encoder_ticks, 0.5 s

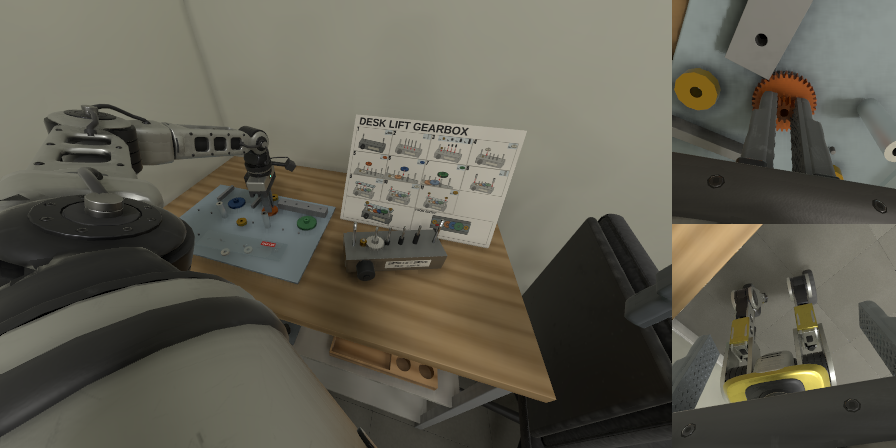R joints 110 34 -71 118 -60 107 -88, 300 -100 324, 0 0 -100, 0 -100 0, 110. L joints 60 88 -80 76 -86 71 -58, 340 597 30, 0 0 -100, -72 -69 0, 13. Torso joints 439. Base. Head 45 43. Camera 99 59 467, 52 52 -68, 71 -71 0
3303,2434,1238,3389,1368,3266,1041,110,2735,3048,1143,2915,1064,2859,1383,13,439,0,0,2048,2561,2536

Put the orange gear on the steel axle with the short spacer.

3303,2434,1238,3389,1368,3266,1041,110,2757,3066,1170,2937,1055,2909,1390,0,439,0,0,2048,2559,2537
